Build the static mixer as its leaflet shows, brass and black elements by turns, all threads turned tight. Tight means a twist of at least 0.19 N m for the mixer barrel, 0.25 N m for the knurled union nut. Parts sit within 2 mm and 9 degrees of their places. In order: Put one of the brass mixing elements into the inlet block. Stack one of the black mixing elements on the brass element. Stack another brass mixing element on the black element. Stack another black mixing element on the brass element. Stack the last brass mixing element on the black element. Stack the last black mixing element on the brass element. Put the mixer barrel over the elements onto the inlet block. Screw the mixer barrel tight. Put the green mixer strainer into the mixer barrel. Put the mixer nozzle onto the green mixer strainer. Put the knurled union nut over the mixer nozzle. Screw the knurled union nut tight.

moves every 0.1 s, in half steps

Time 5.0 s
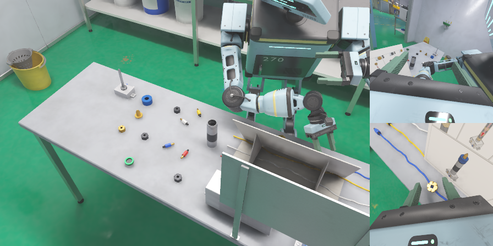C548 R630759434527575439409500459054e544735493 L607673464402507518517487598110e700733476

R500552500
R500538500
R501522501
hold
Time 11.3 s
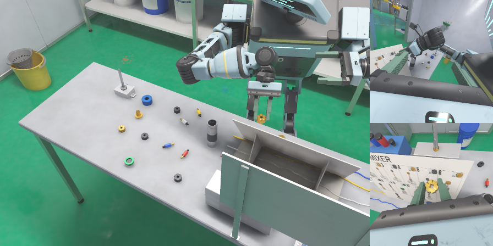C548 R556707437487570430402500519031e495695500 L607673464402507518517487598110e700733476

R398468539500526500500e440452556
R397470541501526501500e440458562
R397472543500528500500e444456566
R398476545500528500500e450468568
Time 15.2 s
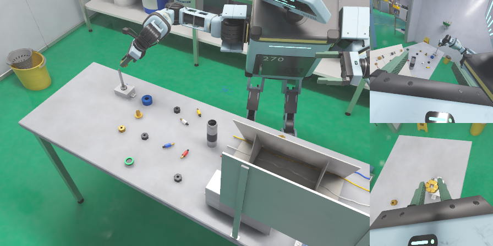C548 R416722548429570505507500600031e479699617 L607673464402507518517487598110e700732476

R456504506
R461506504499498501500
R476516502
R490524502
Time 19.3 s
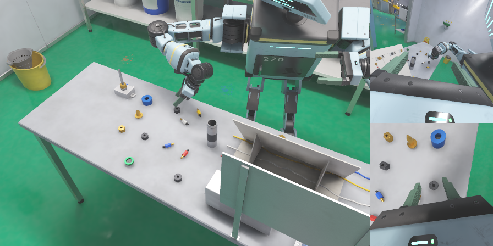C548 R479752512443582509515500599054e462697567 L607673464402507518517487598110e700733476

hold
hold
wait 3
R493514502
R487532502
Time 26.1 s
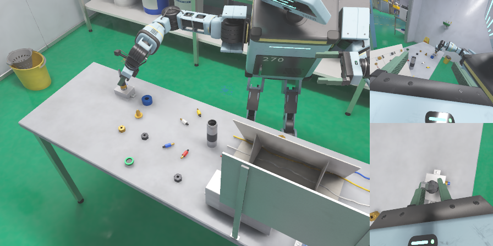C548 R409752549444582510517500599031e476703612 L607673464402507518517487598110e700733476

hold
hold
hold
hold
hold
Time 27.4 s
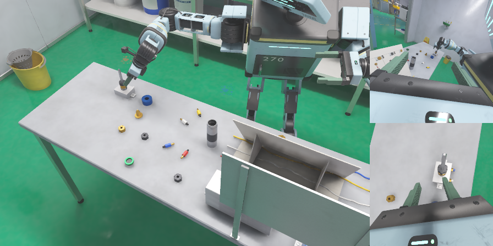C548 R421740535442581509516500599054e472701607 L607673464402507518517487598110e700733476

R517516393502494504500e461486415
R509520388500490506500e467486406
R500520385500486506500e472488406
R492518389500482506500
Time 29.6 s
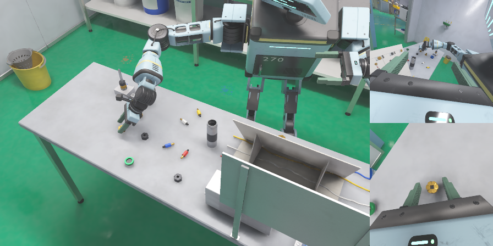C548 R414765485435575489483500599054e462699563 L607673464402507518517487598110e700733476

R499520499e501502493
Re500502497
hold
R500498500500500500467
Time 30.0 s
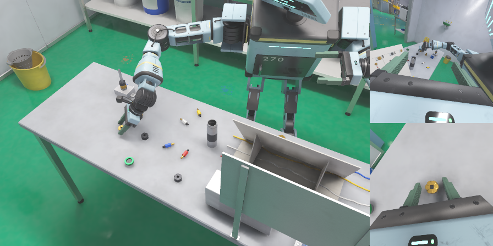C548 R413767485435575489483500599054e462699562 L607673464402507518517487598110e700733476

hold
hold
hold
hold
hold
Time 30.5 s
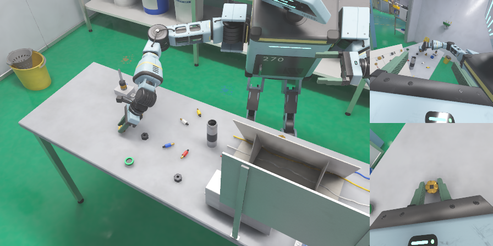C548 R413767485435575489483500599031e462699562 L607673464402507518517487598110e700733476

R500486500
R500472503
R501470514500502500500
R501478531500506500500
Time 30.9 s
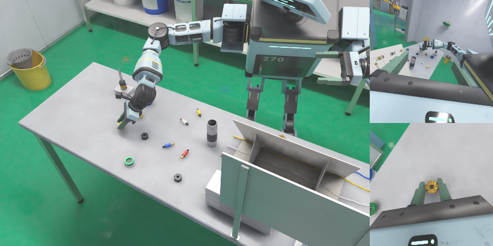C548 R414762487435575490484500599031e462699565 L607673464402507518517487598110e700733476

R501476552500510500500
R500470574500514500500
R500460585500518500500
R502450589500520500500
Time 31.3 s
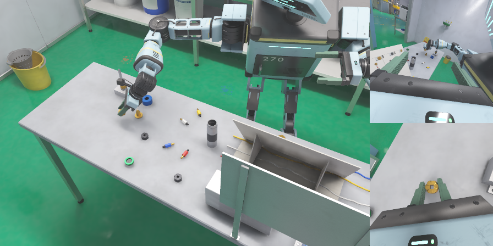C548 R414754503434575497496500600031e463698578 L607673464402507518517487598110e700733476

R505444589500522500500
R506442588501522501500e514506565
R506438585503522500500e515508557
R507434583501524499500e515508552
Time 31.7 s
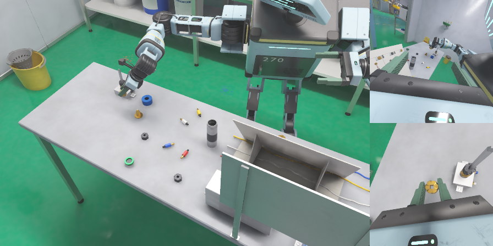C548 R415741522434575508512500599031e466699592 L607673464402507518517487598110e700733476

R507432580500526500500e514506543
R509434579500526500500e513508533
R510438575501526499500
R510448566501524499500
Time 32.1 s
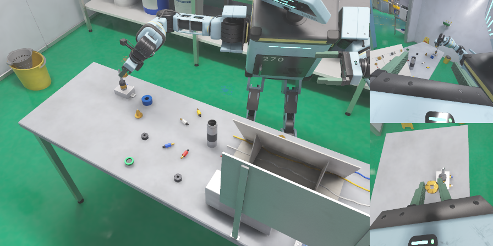C548 R417727539437575520531500595031e469700601 L607673464402507518517487598110e700733476

R508464551500520500500e509486519 Le500502500
R506480538500516500500e508476515
R504492520
hold
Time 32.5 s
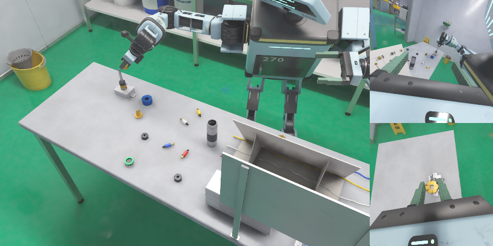C548 R418723546439575526539500592031e471697605 L607673464402507518517487598110e700733476

R500498500
hold
hold
R500500500
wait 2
R483500506
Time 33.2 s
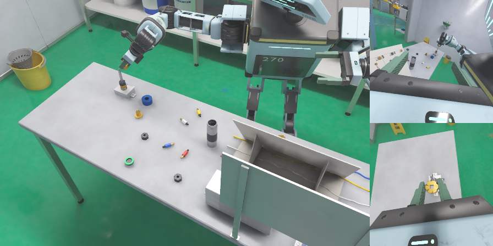C548 R418723546439575526539500592031e471697605 L607673464402507518517487598110e700733476

R467500515500502500500e503482506
R458502519e503482506
R461504516e502496504
R474512511
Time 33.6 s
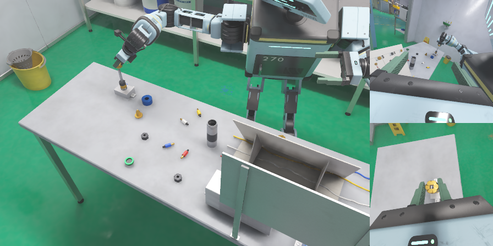C548 R409724549439575526540500592031e471695605 L607673464402507518517487598110e700733476

R487520505
R497524503
R500524500
R500526500
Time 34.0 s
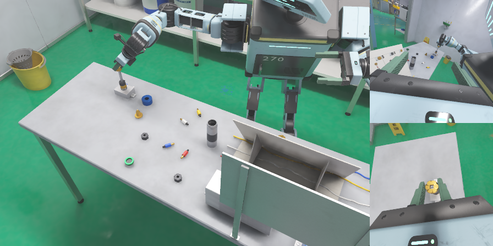C548 R408729550439575526540500592031e472695606 L607673464402507518517487598110e700733476

R500530500
R499546499
R499558499
R499560499
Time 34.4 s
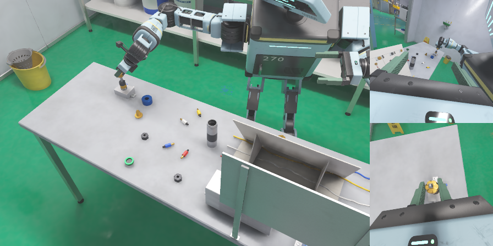C548 R409740550439575527540500592031e472695606 L607673464402507518517487598110e700733476

R497550500e500508500
R497538500
R497526500500500500523
hold
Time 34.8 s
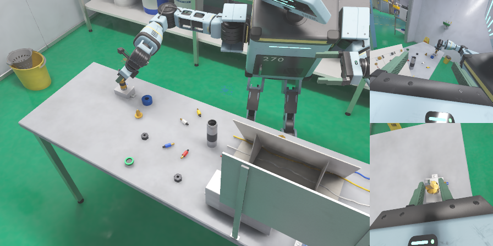C548 R408747550439575526540500592042e472695606 L607673464402507518517487598110e700733476

hold
hold
hold
hold
R515484492
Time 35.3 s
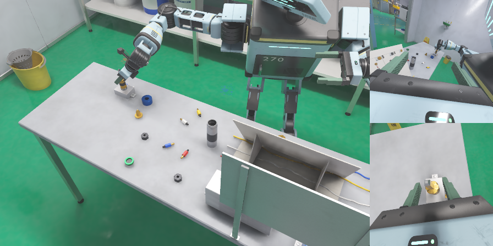C548 R408747550439575526540500592054e472695606 L607673464402507518517487598110e700733476

R532466486
R542458479
R548460466501498501500
R554480441501492501500
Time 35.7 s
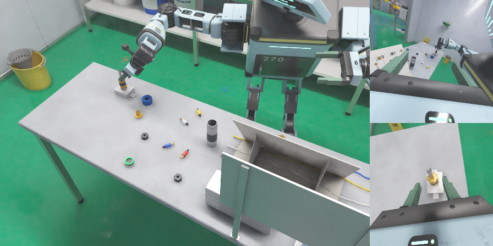C548 R417739545439575526539500592054e471695605 L607673464402507518517487598110e700733476

R557504421500488500500
R552518406500486500500e472512433
R546524401501486499500
R544526396500484500500
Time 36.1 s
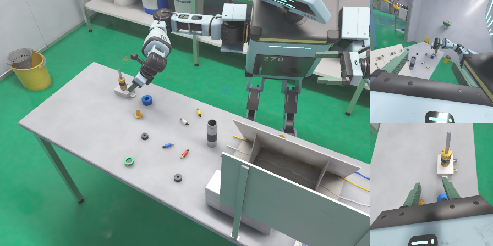C548 R428742525436575520530500596054e466696591 L607673464402507518517487598110e700733476

R540528395500482500500
R536524394499482499500
R531522393499482499500
R530518391500482500500
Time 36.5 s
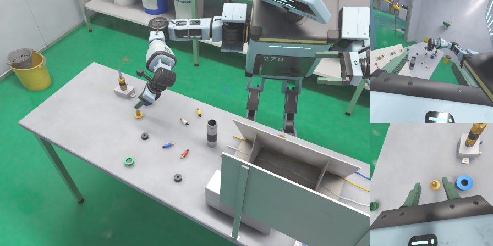C548 R436747502435575511517500599054e462697572 L607673464402507518517487598110e700733476

R528516390500480500500
R524516394500480500500
R519514406500482500500
R514512429499486499500
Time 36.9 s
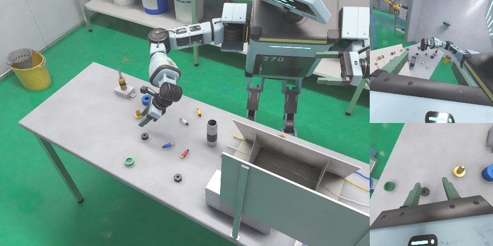C548 R442751479434575502503499600054e463700553 L607673464402507518517487598110e700733476

R508510453499490499500
R502506477e504496481
hold
hold
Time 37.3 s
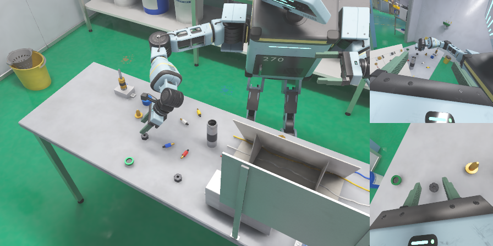C548 R443752473434575499498500600054e464700548 L607673464402507518517487598110e700733476

R501500501
hold
hold
hold
R494514500
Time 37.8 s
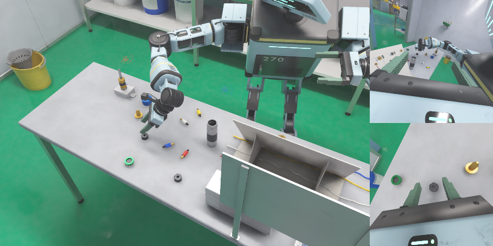C548 R443752473434575499498500600054e464700548 L607673464402507518517487598110e700733476

R490532499
R493548499
R499554499
R500550500
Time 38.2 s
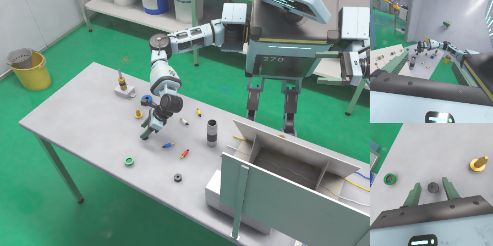C548 R441761473434575499498500600054e465702547 L607673464402507518517487598110e700733476

R499540501
R499522501
hold
hold
R501498499500500500467
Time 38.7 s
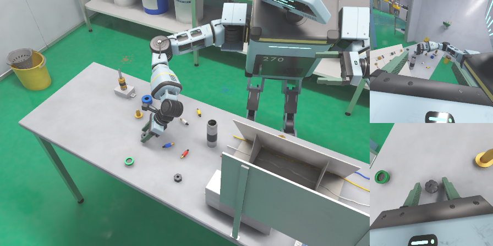C548 R441767473434575499498500600054e465704547 L607673464402507518517487598110e700733476

hold
R500500500
hold
hold
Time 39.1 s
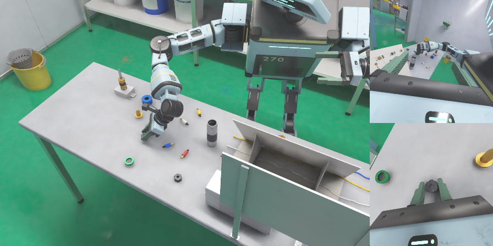C548 R441767473434575499498500600031e465704546 L607673464402507518517487598110e700733476

hold
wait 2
R500486500
R499472504
R496466519
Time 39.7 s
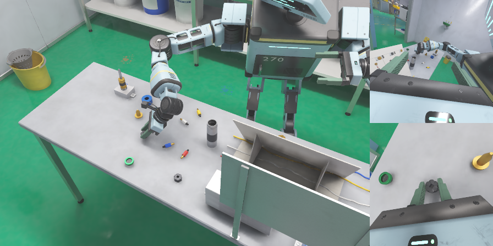C548 R441763474434575499498500600031e465703547 L607673464402507518517487598110e700733476

R492468539
R485460560
R480452577500498500500
R478446586500496500500
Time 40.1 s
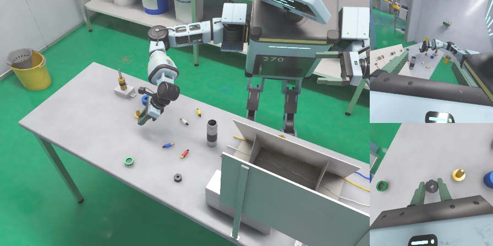C548 R438754488434575498497500600031e462700561 L607673464402507518517487598110e700733476

R476446590500496500500
R475446591500496500500
R474448593500496500500
R472448594501494501500e522494605
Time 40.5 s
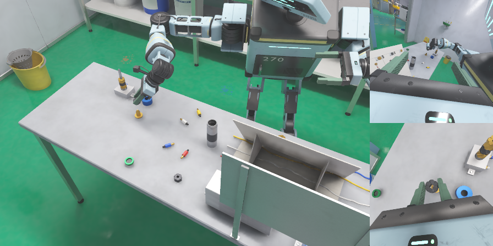C548 R432742508434575495493500600031e464695585 L607673464402507518517487598110e700733476

R472448592501492501500e531500602
R472450592500492500500e538502600
R471452593500492500500e545500596
R471456593500492500500e549502589
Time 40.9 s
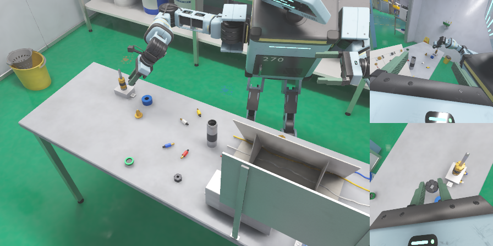C548 R426731528434575491487500599031e472696607 L607673464402507518517487598110e700733476

R468456593500492500500e551506580
R469462589500490500500e554504574
R470472582500490500500e549504559
R478482562500492500500e538508544
